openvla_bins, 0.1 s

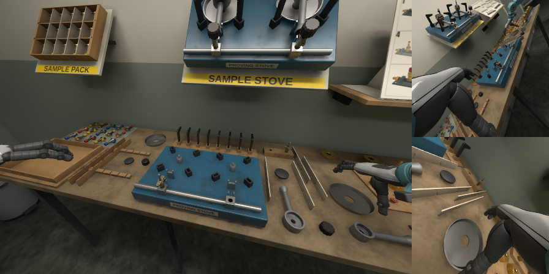R 493 172 451, 12 81 57, -6 -57 82, 96, tips 16 -29 113, 21 122 114, 4 122 115. L -384 104 302, 19 71 67, -72 57 -40, 96, tips 16 36 106, 21 -130 107, 4 -130 108. Base. Head 0 33. Camera 437, 0 -84 -54

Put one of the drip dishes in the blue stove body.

128 129 129 128 128 128 255 128 128 128 128 128 128 128 128 128 128 128 128 128 128 128 255 128 128 128 128 128 128 128 128 128 128 128 128 128 128
